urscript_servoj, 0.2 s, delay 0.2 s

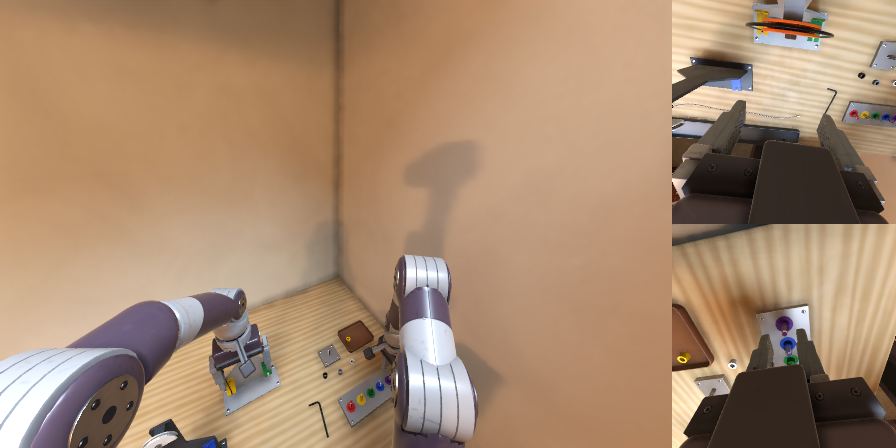R joints 36 28 26 108 0 18 50, 337 -388 69, 0 0 -100, -100 -9 0, 32. L joints -26 17 13 97 0 53 26, 414 15 249, 0 0 -100, 0 -100 0, 94. Torso joints 712. Base. Camera 25 -42 818, 80 -39 -45, -44 -90 0
servoj([0.6225, 0.4954, 0.4478, 1.8877, -0.0063, 0.3105, 0.8646]) # right
rq_move(168) # right
servoj([-0.4569, 0.2933, 0.2306, 1.6891, -0.0005, 0.9297, 0.4571]) # left
rq_move(0) # left
set_torso([0.712])
set_base([0.000, 0.000, 0.0000])

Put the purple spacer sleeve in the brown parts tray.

servoj([0.6257, 0.5915, 0.4841, 1.8324, -0.0092, 0.2381, 0.8648]) # right
set_base([0.000, 0.000, 0.0003])
